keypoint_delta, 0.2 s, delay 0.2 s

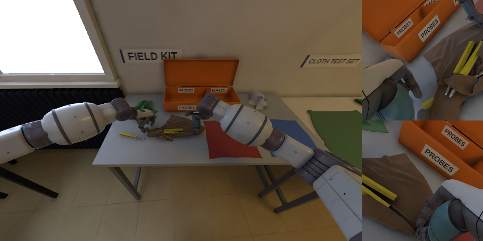R 96 608 517, 1 97 -24, -9 24 97, 0, tips 21 48 152, 29 67 153, 6 67 154. L -201 610 547, 0 100 -1, -47 -1 -88, 13, tips 24 -35 133, 26 -83 136, 9 -54 93. Base. Head 0 45. Camera 1448, 0 71 71, 100 0 0

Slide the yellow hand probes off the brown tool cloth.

R500503500500500499500500499t500500500i500503502m500501500 L491503505498499496504499504t500500500i500500500m500500500 B500500500
